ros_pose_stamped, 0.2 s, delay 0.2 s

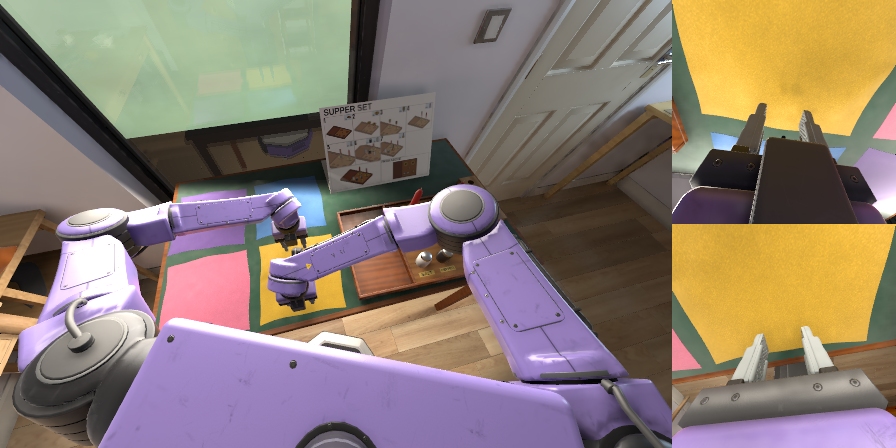R 254 135 32, 0 0 -100, 36 -93 0, 47. L 422 200 33, 0 0 -100, -36 93 0, 47. Base. Head 10 58. Camera 118 12 689, 52 9 -85, 17 -99 0
right_pose: {position: {x: 0.2542, y: 0.1345, z: 0.0324}, orientation: {x: 0.983, y: 0.184, z: -0.002, w: 0.002}}
right_gripper: {position: 0.0467}
left_pose: {position: {x: 0.4218, y: 0.2003, z: 0.0327}, orientation: {x: -0.186, y: 0.983, z: 0.000, w: 0.001}}
left_gripper: {position: 0.0473}
base: {forward: 0.0000, left: 0.0000, turn_left: 0.000}
head: {pan: 0.172, tilt: 1.011}

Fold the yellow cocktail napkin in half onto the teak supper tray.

right_pose: {position: {x: 0.2545, y: 0.1347, z: 0.0249}, orientation: {x: 0.983, y: 0.185, z: -0.001, w: 0.001}}
left_pose: {position: {x: 0.4218, y: 0.2004, z: 0.0249}, orientation: {x: -0.186, y: 0.983, z: 0.000, w: 0.002}}
base: {forward: -0.0001, left: 0.0000, turn_left: 0.000}
head: {pan: 0.171, tilt: 1.011}
